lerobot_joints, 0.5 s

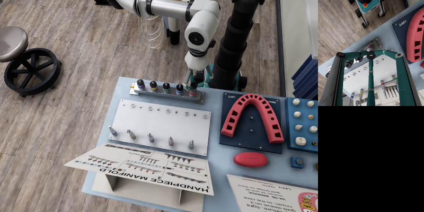R joints 54 52 -72 133 66 -97 46, 417 -169 100, 0 0 -100, 87 50 0, 24, tips 0 -17 199, 16 9 199, -16 10 199. Torso joints 490. Base. Camera 905 -146 868, -42 -17 -89, -22 97 -8
{"j1.pos": 53.7, "j2.pos": 52.0, "j3.pos": -71.6, "j4.pos": 133.2, "j5.pos": 66.2, "j6.pos": -96.6, "j7.pos": 46.2, "grip.pos": 14, "thumb_x.pos": 0.0, "thumb_y.pos": -17.3, "thumb_z.pos": 198.9, "index_x.pos": 16.1, "index_y.pos": 9.2, "index_z.pos": 198.8, "middle_x.pos": -16.4, "middle_y.pos": 9.8, "middle_z.pos": 198.9, "t1.pos": 490.2, "forward.pos": 0.0, "left.pos": 0.0, "turn_left.pos": 0.0}

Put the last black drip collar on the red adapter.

{"j1.pos": 51.2, "j2.pos": 51.7, "j3.pos": -73.3, "j4.pos": 131.3, "j5.pos": 62.5, "j6.pos": -94.2, "j7.pos": 45.0, "grip.pos": 5, "thumb_x.pos": 0.0, "thumb_y.pos": -10.0, "thumb_z.pos": 196.8, "index_x.pos": 6.1, "index_y.pos": 4.0, "index_z.pos": 195.8, "middle_x.pos": -6.3, "middle_y.pos": 3.3, "middle_z.pos": 195.8, "t1.pos": 490.1, "forward.pos": 0.1, "left.pos": 0.0, "turn_left.pos": 0.0}
